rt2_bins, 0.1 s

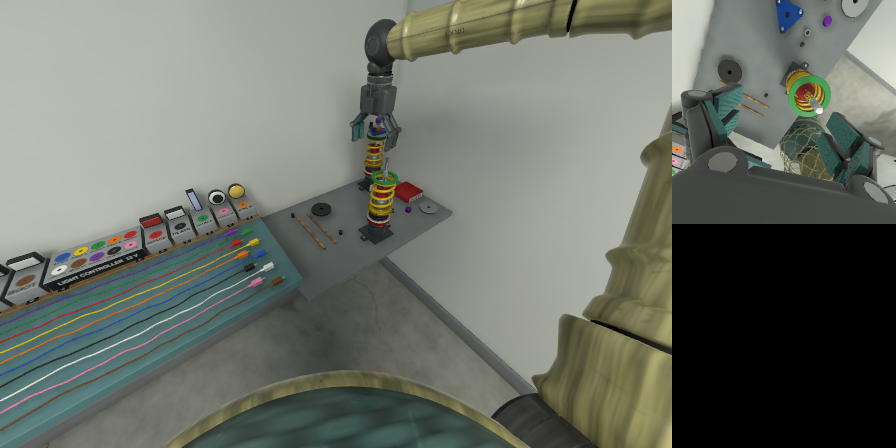R 763 -252 1073, 1 -1 -100, -78 -63 0, 102. Base. Camera 132 -16 1342, 73 -14 -67, -19 -98 0

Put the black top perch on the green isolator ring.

0 134 136 124 128 128 122 23 128 128 128
